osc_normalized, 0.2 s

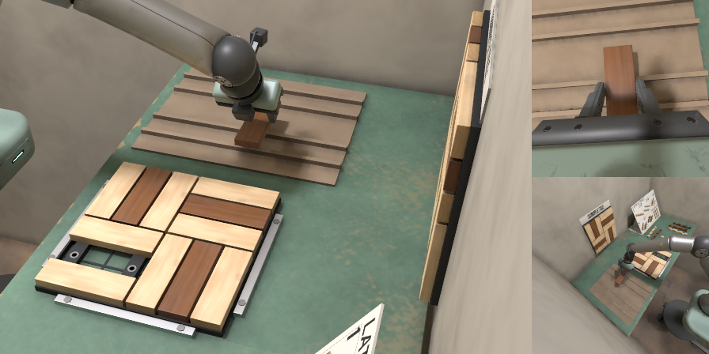R 640 203 76, 0 58 -81, 100 0 0, 45. Camera 954 -769 765, -23 74 -64, 96 29 -1

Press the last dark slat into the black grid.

[-0.037, -0.084, 0.001, 0.000, 0.001, -0.097, 0.36]
